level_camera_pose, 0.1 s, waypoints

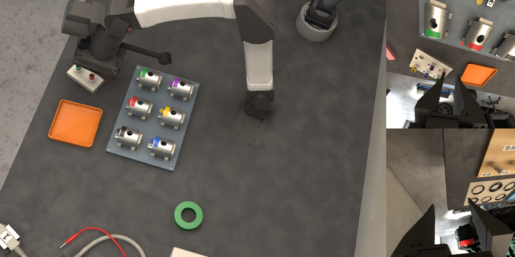R 289 1078 1333, -42 91 -4, -7 -8 -99, 75. L -25 1120 656, -23 97 4, -18 0 -98, 25. Camera 1205, 13 89 43, 99 -14 0
R572769583458591496493492401075 L494780414477597504482500402025

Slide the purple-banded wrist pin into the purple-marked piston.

L489785428479598504483501402025
